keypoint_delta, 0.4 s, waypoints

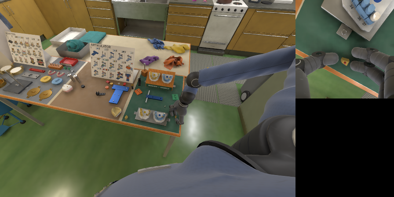R 197 784 429, -11 99 1, -29 -4 96, 24, tips 0 -24 159, 15 22 161, -15 23 160. Base. Head -20 52. Camera 789, 0 79 61, 100 0 0

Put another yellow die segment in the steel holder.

R500500500496500511502501490t500506500i500495500m500495500 B500500500
